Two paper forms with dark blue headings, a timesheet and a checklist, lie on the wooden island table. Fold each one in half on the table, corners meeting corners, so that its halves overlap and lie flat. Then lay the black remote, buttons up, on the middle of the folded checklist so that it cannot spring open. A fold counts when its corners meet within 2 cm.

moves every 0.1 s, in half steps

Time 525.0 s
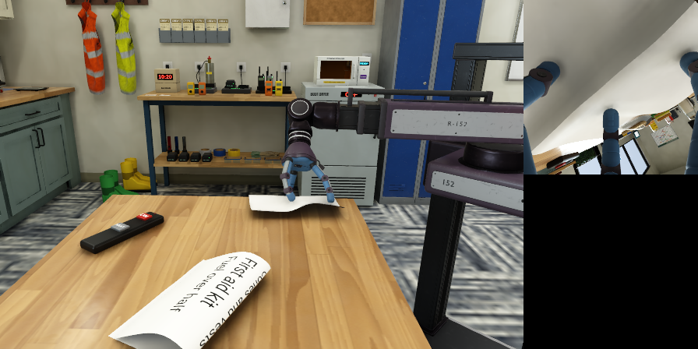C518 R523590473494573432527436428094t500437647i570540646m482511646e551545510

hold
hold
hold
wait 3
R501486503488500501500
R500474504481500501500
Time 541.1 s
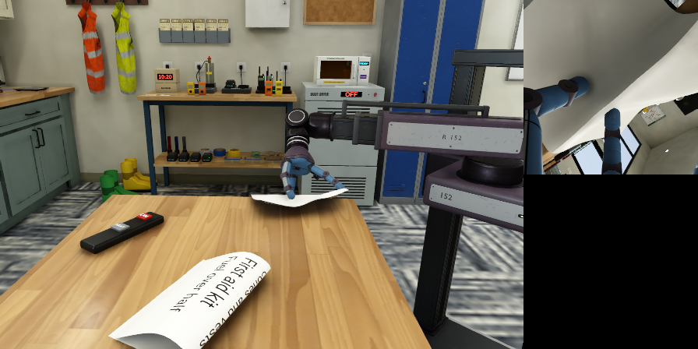C518 R523591479495561421525424440096t500466646i597556627m482513649e550553521

Rm504491496
Rm500491496
Rm498490496
Rm496489496
Rt500502500
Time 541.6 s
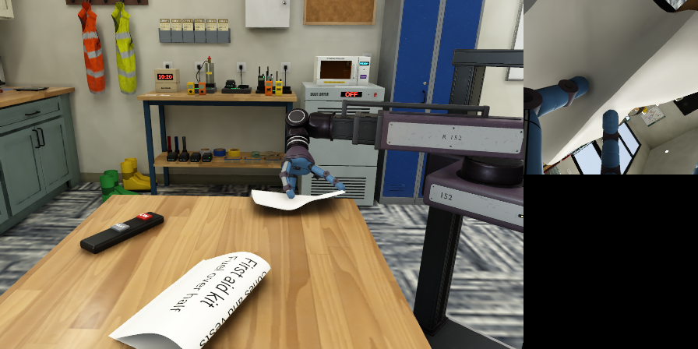C518 R523591480496561421525424440096t500466646i597556627m480511646e550553521

Rt500513500m500494499
Rm503494500
Rm506494501
Rm506495501
Rm506495501
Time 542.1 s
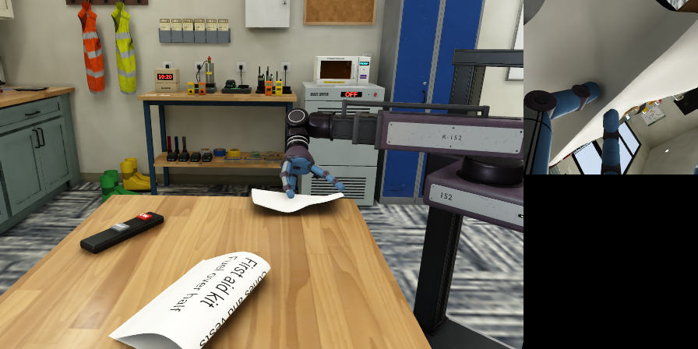C518 R523591480495561421525424440088t500479647i597556627m481512648e550553521

Rm507493499
Rm507492497
Rm505491495
Rm502491496
Rm499491496
